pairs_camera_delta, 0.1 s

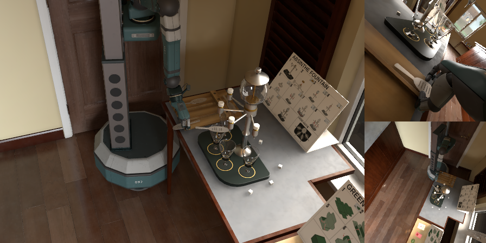R 6 23 2068, -2 73 68, 40 63 -67, 18, tips 16 23 107, 18 68 108, 6 44 64. Base. Camera 1415, 4 -74 -67

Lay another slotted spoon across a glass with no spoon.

position x=+0 y=-1 z=-2 rotation rx=-0.1 ry=+0.1 rz=+0.0 grip=-15 thumb thumb_x=+1 thumb_y=+9 thumb_z=-3 index index_x=+1 index_y=-9 index_z=-4 middle middle_x=+0 middle_y=+1 middle_z=-1 | base forward=+0 left=+0 turn_left=+0.0
